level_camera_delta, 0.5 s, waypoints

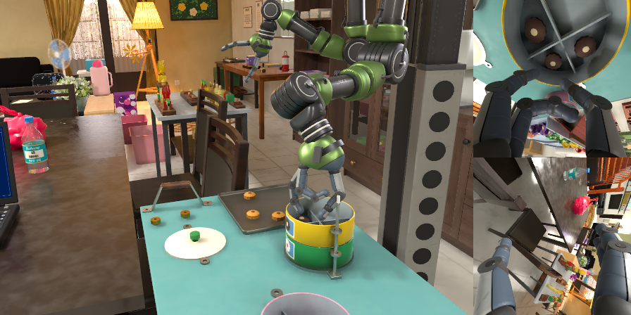R -6 142 1594, -79 59 15, -58 -80 11, 126, tips 0 -75 146, 12 74 147, -12 74 147. L 143 361 741, -15 97 -19, 91 6 -41, 6, tips 0 20 146, 12 -27 147, -12 22 97. Base. Camera 1288, -1 31 95, 100 3 0

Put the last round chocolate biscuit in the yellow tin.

R500500500500500500500i500500500m500500500 L500486500500499500500t500501501i500500501m500500501 B500500500
